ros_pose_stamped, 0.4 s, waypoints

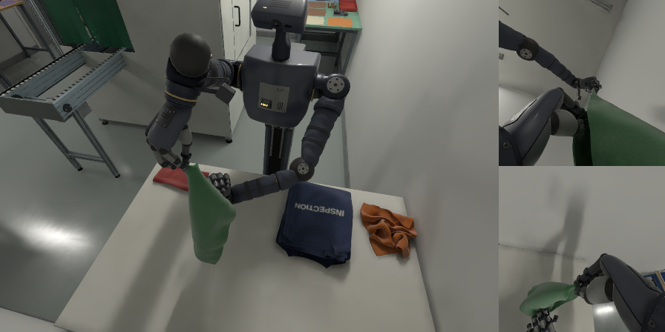R 677 -62 1374, -9 3 -100, 93 -36 -9, 0, tips 14 39 125, 22 51 126, 4 52 126, -12 47 121, -28 49 109. L 617 -38 1178, 73 43 53, 36 42 -84, 0, tips 18 -41 125, 20 -54 126, 3 -49 126, -12 -47 121, -28 -49 109. Base. Camera 960 198 1767, -62 -23 -75, -33 94 -1
right_pose: {position: {x: 0.6766, y: -0.0623, z: 1.3736}, orientation: {x: -0.825, y: -0.564, z: 0.027, w: 0.037}}
right_gripper: {position: 0.0000}
right_thumb: {thumb_x: 0.0140, thumb_y: 0.0388, thumb_z: 0.1250}
right_index: {index_x: 0.0225, index_y: 0.0514, index_z: 0.1260}
right_middle: {middle_x: 0.0044, middle_y: 0.0522, middle_z: 0.1261}
right_ring: {ring_x: -0.0121, ring_y: 0.0469, ring_z: 0.1213}
right_little: {little_x: -0.0276, little_y: 0.0486, little_z: 0.1093}
left_pose: {position: {x: 0.6165, y: -0.0381, z: 1.1784}, orientation: {x: -0.399, y: 0.277, z: -0.363, w: 0.795}}
left_gripper: {position: 0.0000}
left_thumb: {thumb_x: 0.0175, thumb_y: -0.0411, thumb_z: 0.1251}
left_index: {index_x: 0.0197, index_y: -0.0538, index_z: 0.1264}
left_middle: {middle_x: 0.0026, middle_y: -0.0492, middle_z: 0.1264}
left_ring: {ring_x: -0.0124, ring_y: -0.0471, ring_z: 0.1214}
left_little: {little_x: -0.0279, little_y: -0.0491, little_z: 0.1093}
base: {forward: 0.0000, left: 0.0000, turn_left: 0.000}

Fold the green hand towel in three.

right_pose: {position: {x: 0.6768, y: -0.0631, z: 1.3735}, orientation: {x: -0.822, y: -0.568, z: 0.024, w: 0.034}}
right_thumb: {thumb_x: 0.0196, thumb_y: 0.0755, thumb_z: 0.1058}
right_index: {index_x: 0.0183, index_y: 0.0298, index_z: 0.1159}
right_middle: {middle_x: 0.0052, middle_y: 0.0413, middle_z: 0.1196}
left_pose: {position: {x: 0.6136, y: -0.0360, z: 1.1801}, orientation: {x: -0.401, y: 0.282, z: -0.372, w: 0.789}}
left_thumb: {thumb_x: 0.0197, thumb_y: -0.0772, thumb_z: 0.1055}
left_index: {index_x: 0.0188, index_y: -0.0326, index_z: 0.1160}
left_middle: {middle_x: 0.0052, middle_y: -0.0368, middle_z: 0.1195}
left_ring: {ring_x: -0.0124, ring_y: -0.0470, ring_z: 0.1214}
left_little: {little_x: -0.0277, little_y: -0.0498, little_z: 0.1093}
